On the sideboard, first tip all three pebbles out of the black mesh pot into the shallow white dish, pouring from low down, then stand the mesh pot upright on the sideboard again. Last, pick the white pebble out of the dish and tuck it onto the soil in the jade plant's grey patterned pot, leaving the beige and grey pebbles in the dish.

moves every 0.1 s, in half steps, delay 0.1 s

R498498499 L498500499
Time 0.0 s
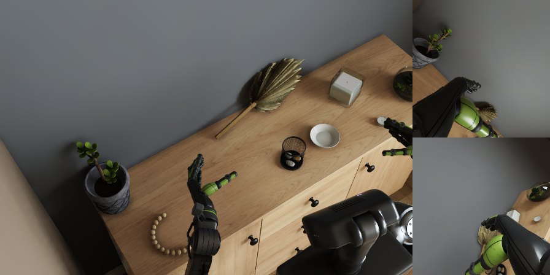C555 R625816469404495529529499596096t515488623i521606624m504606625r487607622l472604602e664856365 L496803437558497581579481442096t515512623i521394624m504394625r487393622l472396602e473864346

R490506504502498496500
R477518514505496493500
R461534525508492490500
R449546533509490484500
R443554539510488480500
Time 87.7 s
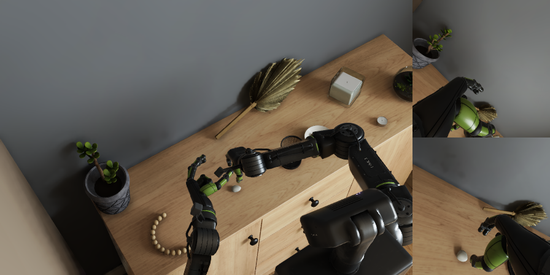C555 R515870479494600501475498597054t515512624i524581625m506581625r490540566l479539559e602819469 L495803437558497581579481442072t515497624i524411626m506409625r490460566l479461560e473864346

R561462556502524527500 L504500502499500502500t500487500i500511500m500512500
R568464556501524529500e592492504 L505510509496502505500t500488500i500512500m500512500
R573462554503522529500e594490498 L506520518491504511500t500490500i500512500m500512500
R578460552503522529500e597492491 L506532528489508517500t500491500i500513500m500512500
R584462548501524529500e600492483 L507544535484510522500t500491500i500506500m500511500
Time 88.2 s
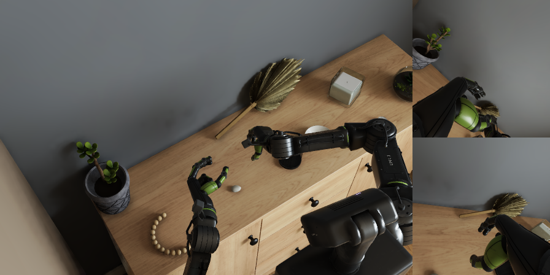C555 R530860494471596507496492600054t515512624i524581625m506581625r490540566l479539559e622818470 L496805440560502580579483441039t515481624i524428626m506426625r490460566l479461560e472863346

R586460543504524528500e596488477 L510548539481512525500t500491500i500505500m500505500
R587462536504524528500 L512550540480514526500t500497500m500504500
R590462529502522527500 L511550537480514526500t500496500
R592458523502522527500 L511548537478514526500t500496499i499504499m500504499r500500499l500500499
R593458517502524527500 L511546535478514526500t500498500i500501500m500501500r500499500
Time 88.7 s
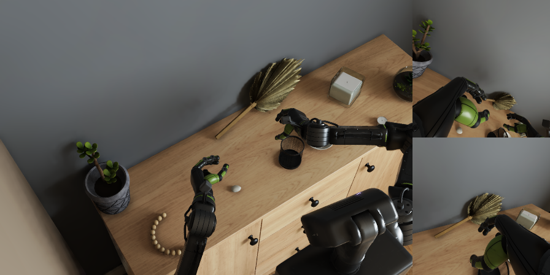C555 R556848506448583519523492597054t515512624i524581625m506581625r490540566l479539559e654813460 L500822452566533568574490433019t515471624i524437626m506437625r490460566l479461560e466856351

R592460513504524528500 L512546533481516525500t500499500
R586460506504522528500 L513546531481516525500
R576462499503518525500 L514546530481516525500
R558470496501514518500 L513544527479516524500
R539478495501512513500 L513544527479516524500r500501500
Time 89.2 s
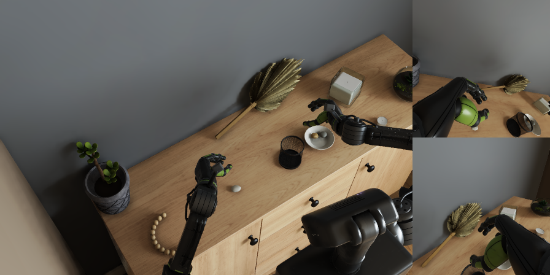C555 R579837509434567533543498590054t515512624i524581625m506581625r490540566l479539559e673805445 L504836461564560549565493424016t515469624i524438626m506437625r490459566l478461559e464850361

R519490495 L513542525481516525500
L512542522481518525500
R499496497500500500500 L513540521481518525500
L514540519481518525500
L515540517482518523500
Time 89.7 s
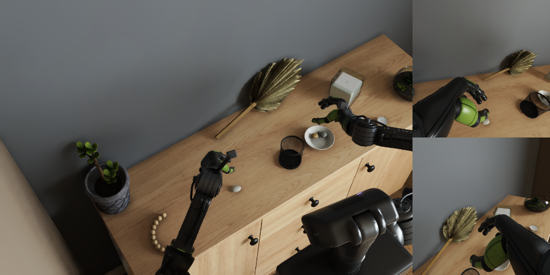C555 R583835509432564536547500588054t515512624i524581625m506581625r490540566l479539559e675804443 L507848466555579527554492416016t515469624i524438626m506437625r490460566l478461559e465845370

L513540516484518524500
L514538514483518525500
L512538514481518525500
L510538513482520523500
L511536511484520524500
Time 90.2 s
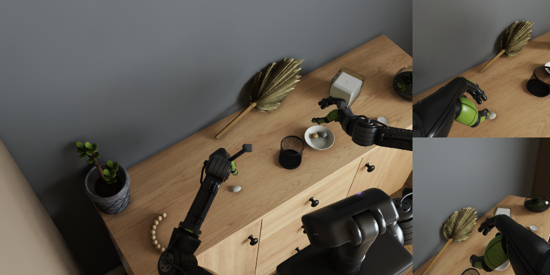C555 R583835509432564536547500588054t515512624i524581625m506581625r490540566l479539559e675804443 L510862471536593501539486409016t515469624i524438626m506437625r490460566l478461559e470839383

L511536509484520524500
L510536508484520524500
L508532508486518522500
L508528506487516521500
L505522504489514515500
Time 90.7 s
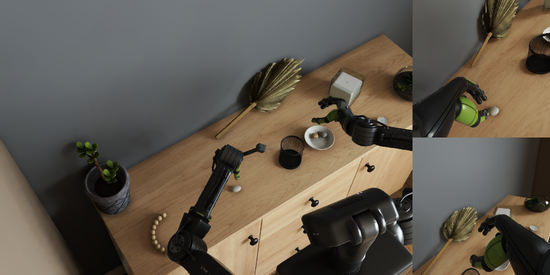C555 R582835509432564536547500588054t515512624i524581625m506581625r490540566l479539559e675804443 L512873473513597481525479405016t515469624i524438626m506437625r490460566l478461559e477834392

L502516501494510510500
L500506500498504506500
hold
hold
hold
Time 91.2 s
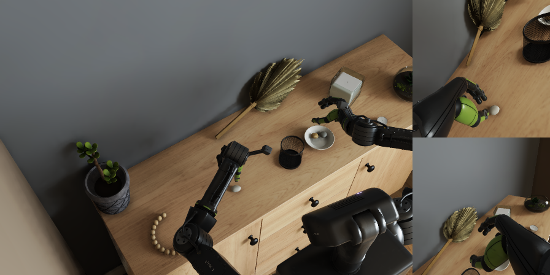C555 R582835509432564536547500588054t515512624i524581625m506581625r490540566l479539559e675804443 L513876474505597476521476405016t515469624i524438626m506437625r490460566l478461559e479833394

hold
hold
R500498496 L500496496
Le497494501
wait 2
R499498497
L502500496
L503514493502502501500
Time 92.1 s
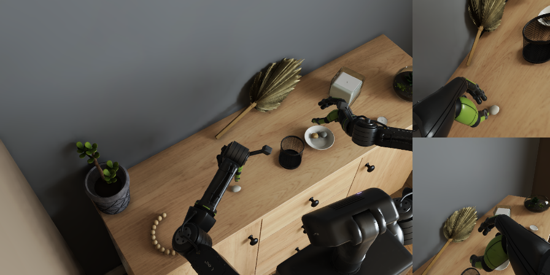C555 R582835509432564536547500588054t515512624i524581625m506581625r490540566l479539559e675804443 L513875474505597476521476405016t515469624i524438626m506437625r490460566l478461559e479833394

L502528490502504501500
L500538489502506501500
L502540490
L500534494502502501500
L499524497
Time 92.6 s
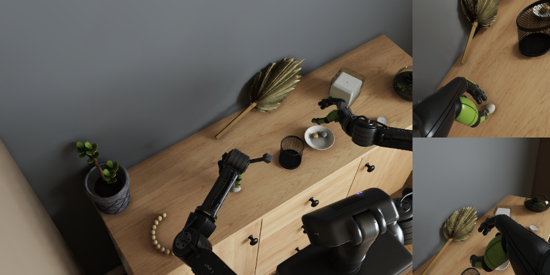C555 R582835509432564536547500588054t515512624i524581625m506581625r490540566l479539559e675804443 L513884472504597477517477404016t515469624i524438626m506437625r490460566l478461559e479838391

hold
L501500498
hold
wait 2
L500500496
L499504497
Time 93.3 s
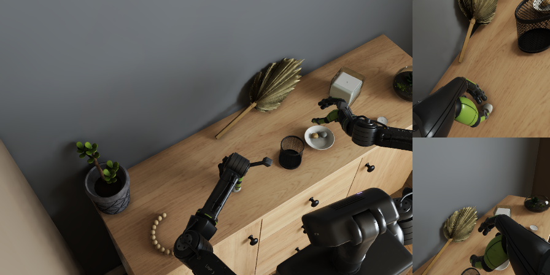C555 R582835509432564536547500588054t515512624i524581625m506581625r490540566l479539559e675804443 L513887472504597478517478404016t515469624i524438626m506437625r490460566l478461559e479839391

L499506497
L501504498
L501504498
L499504497
L499502497
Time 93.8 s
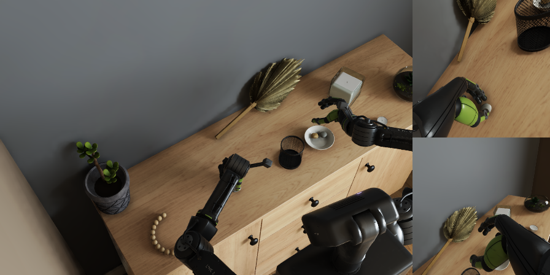C555 R582835509432564536547500588054t515512624i524581625m506581625r490540566l479539559e675804443 L513889472504597478517478404016t515469624i524438626m506437625r490460566l478461559e480840391

hold
hold
L500498494
L499498491
L500500489
L500498489
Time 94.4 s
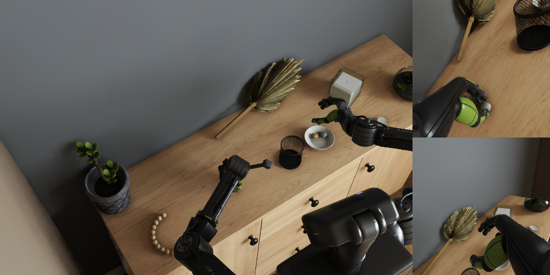C555 R582835509432564536547500588054t515512624i524581625m506581625r490540566l479539559e675804443 L513889471504597478517478404016t515469624i524438626m506437625r490460566l478461559e479840390

L501498487
L503498488
L503498488i500499499
L500500489
L499498491
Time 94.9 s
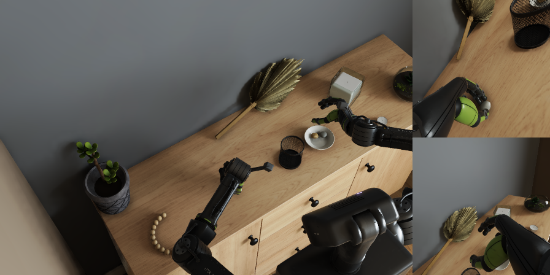C555 R582835509432564536547500588054t515512624i524581625m506581625r490540566l479539559e675804443 L514889469503597478517478404016t515469624i524438625m506437625r490460566l478461559e478841389

hold
Li500500501
hold
hold
L500496500501498498500
L502494501503496499500
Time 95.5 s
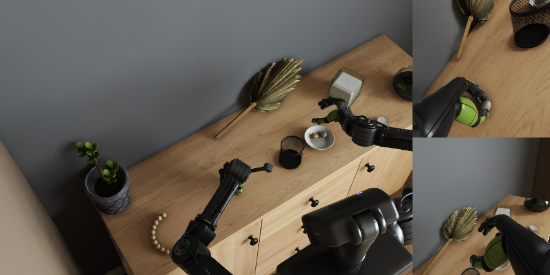C555 R582835509432564536547500588054t515512624i524581625m506581625r490540566l479539559e675804443 L514889468504597478518478404017t515469624i524437626m506437625r490460566l478461559e478841388

L499494502506492500500
L499496502508490501500
L497500501506492500500
L498502499
L499502497502500501500
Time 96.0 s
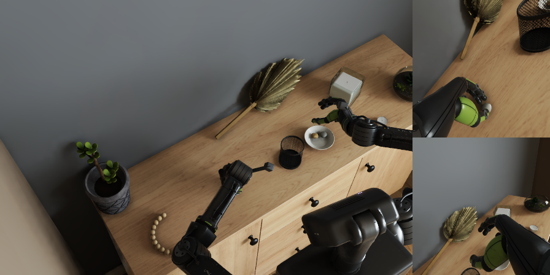C555 R582835509432564536547500588054t515512624i524581625m506581625r490540566l479539559e675804443 L514889469505598483524482405017t515469624i524437626m506437625r490460566l478461559e478842388

L499502497
L499502497502500501500
hold
hold
L500502494502500501500
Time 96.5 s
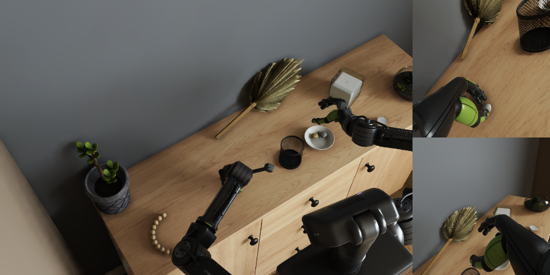C555 R582835509432564536547500588054t515512624i524581625m506581625r490540566l479539559e675804443 L514889469505599484524483404017t515470624i524437626m506437625r490460566l478461559e478842387

L499502491504500502500
L500502489506500500500e490502492
L501502487508500501500
L501500487510500502500
L501502487512500503500
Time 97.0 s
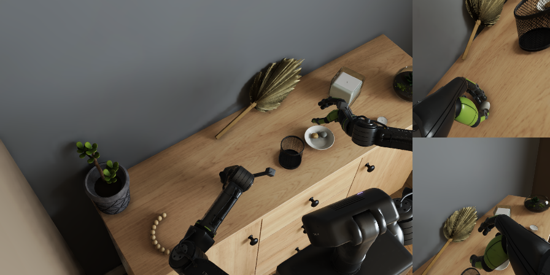C555 R582835509432564536547500588054t515512624i524581625m506581625r490540566l479539559e675804443 L514889467503599490524490403017t515469624i524437626m506437626r490460566l478461559e475844384

L502502486511500505500
L502500486509500504500t499499500
L504500486508500501500
L503500488508500501500m501501499
L501500492
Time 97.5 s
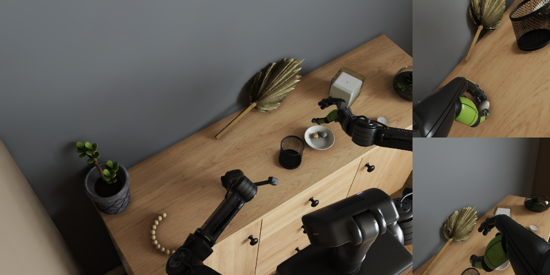C555 R582835509432564536547500588054t515512624i524581625m506581625r490540566l479539559e675804443 L515890465500600500524500403018t515469625i524437626m506436626r490460566l478461559e473846380

Lm501502499
hold
hold
L499492497t500506500i500493500m499495500
L499484497t500509499i500491499m499493499
L498472499t500509499m499492499
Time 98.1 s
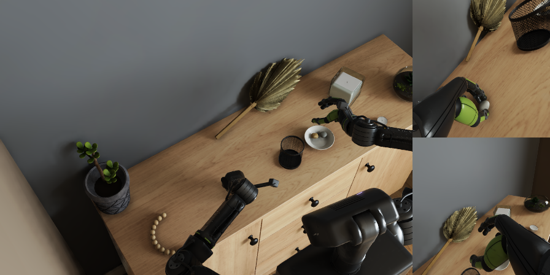C555 R582835509432564536547500588054t515512624i524581625m506581625r490540566l479539559e675804443 L515889465500600500524500403023t514472625i524434626m507434625r490460566l478461559e473846380

L499466497t500504500i500497500m500496500
L501474498m500499501
hold
L499498497i500501500
hold
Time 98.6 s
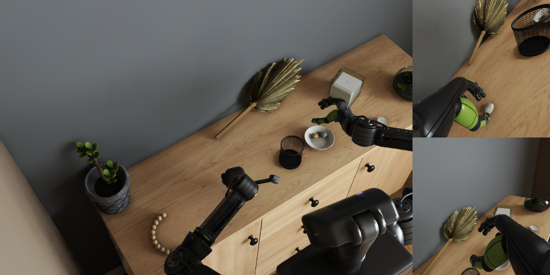C555 R582835509432564536547500588054t515512624i524581625m506581625r490540566l479539559e675804443 L515884465500600500524500403033t514478624i524429625m506429625r490460566l478461559e473845381

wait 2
Lt501501500i500498500m500501500
Lt500508501i498490502m499509494
Lt500520502i496477502m499524477
Lt500529500i495471499m499525462
Lt500527497i494476496m502516461
Lt501517497i495487496m502505475
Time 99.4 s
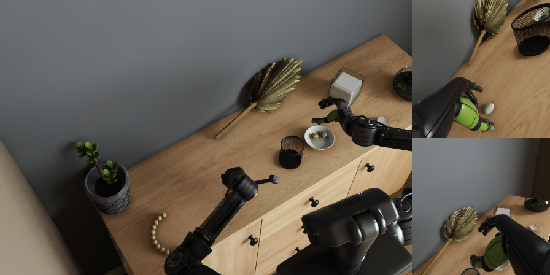C555 R582835509432564536547500588054t515512624i524581625m506581625r490540566l479539559e675804443 L515884465500600500524500403062t515504625i519400626m506456589r490460566l478461559e473845381

Lm500502489
Lm500501494
Lm500500495
hold
hold
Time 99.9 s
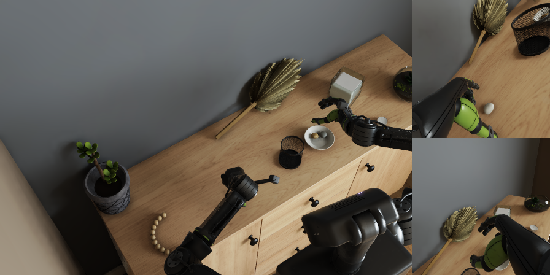C555 R582835509432564536547500588054t515512624i524581625m506581625r490540566l479539559e675804443 L515884465500600500524500403071t516512623i516395624m506457575r490460566l478461559e473845381

hold
L499500497t499485502i499515502
L499502497500498500500t500483499i500518498
L499502497t500485498i500516496
L502502496500498500500t500490492i500512485
L500502496500498500500t501489485i501511485
L499502497500498500500t500490485i501510488
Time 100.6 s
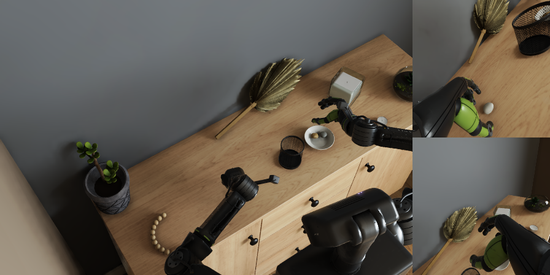C555 R582835509432564536547500588054t515512624i524581625m506581625r490540566l479539559e675804443 L515885465500600500526500403040t515492619i515418616m506456574r490460566l478461559e473845381

L499502497500496500500t501490489i501503495
L500504496t500496496i500503499
Lt500496499
L499502497502498501500i500503500
Li500501500
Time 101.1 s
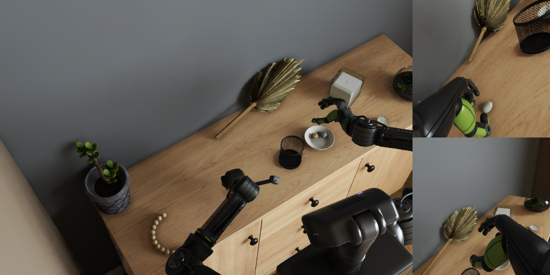C555 R582835509432564536547500588054t515512624i524581625m506581625r490540566l479539559e675804443 L515886464500600500528500404025t516481606i516426608m506456574r490460566l478461559e474846380

L501502498501498498500t500498499i500503499m500500499r500500499
L499502497t501500500i500499500m500500501r500499500
L499502497500498500500i500499500m500500501
L500502496500496500500m500500501
L500502496t500501500
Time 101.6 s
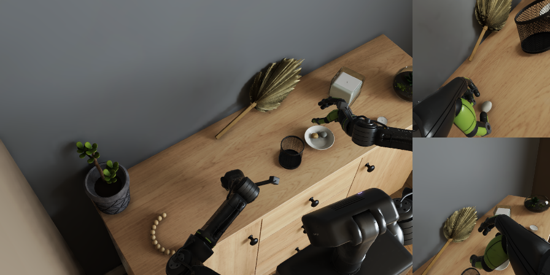C555 R582835509432564536547500588054t515512624i524581625m506581625r490540566l479539559e675804443 L515887464501600500530500405023t517480606i517426607m506456575r490459566l478461559e474847380

L499500497
hold
hold
L499512497t500499500
L497524497t500497499i501504499m500500499r500500499
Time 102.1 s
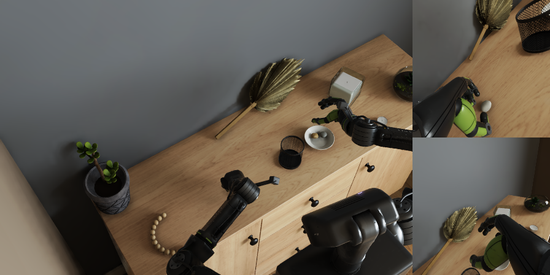C555 R582835509432564536547500588054t515512624i524581625m506581625r490540566l479539559e675804443 L515888464501600500531500405024t517480606i517426607m506456575r490459566l478461559e474847380

L497524497t500498500i500502500r500501500
L497516497t500495499i501505499m500500498r500500499e500500500
L499508497t500501501i500500501m500500501r500500501
Lt500500501m500500501
Lm500500501
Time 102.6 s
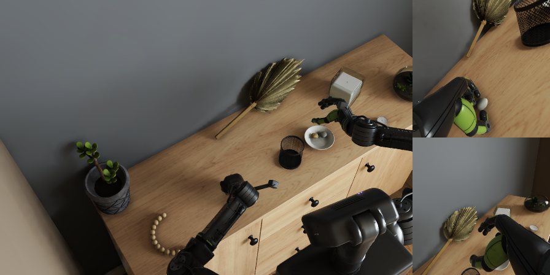C555 R582835509432564536547500588054t515512624i524581625m506581625r490540566l479539559e675804443 L514894464501600500531500405020t517478607i517429608m506456575r490460566l478461559e474848379

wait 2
L501500498
hold
L499500497
L499500497
L499502497
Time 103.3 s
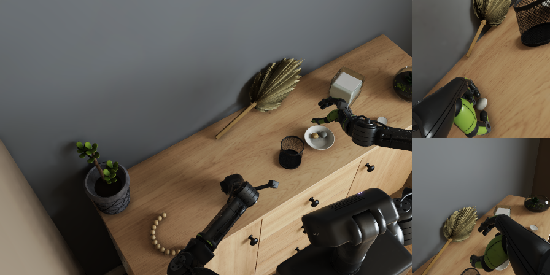C555 R582835509432564536547500588054t515512624i524581625m506581625r490540566l479539559e675804443 L514894464501600500531500405020t517478607i517429608m506456574r490460567l478461559e474848379

hold
L501500498
L499500497
L499500497
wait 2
L499500497502500501500i499499500
L499502497505498504500
